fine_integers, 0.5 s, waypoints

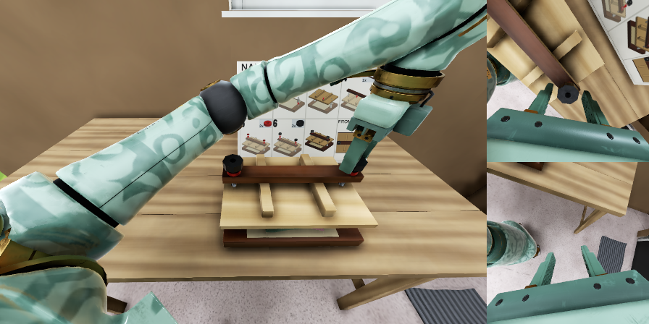R 363 -341 148, 34 25 -91, 87 -45 20, 50. L 552 4 155, 0 0 -100, 96 -30 0, 56. Base. Head 34 41. Camera 235 47 356, 62 43 -66, 57 -82 0
36327,-34079,14813,-25604,-16363,-6685,5015,55207,432,15521,-25252,-18625,1,5555,0,0,0,6012,7200

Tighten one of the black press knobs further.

36310,-34057,14834,-25606,-16367,-6688,5015,55281,467,15486,-10870,-29422,-96,5555,2,6,5,5983,7206
